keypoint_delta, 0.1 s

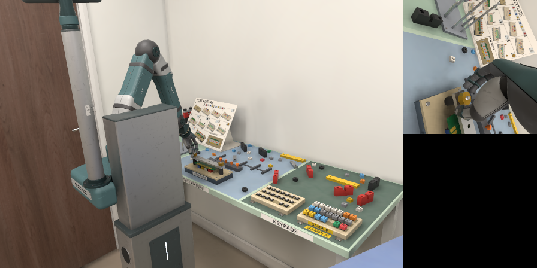R -74 565 1497, 24 97 -6, 26 0 96, 37, tips 15 20 125, 24 72 125, 6 72 125. Base. Camera 1518, -2 30 96, 100 6 0

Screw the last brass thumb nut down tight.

R498500499506500505501500497t501500500i500500500m500500500 B500500500
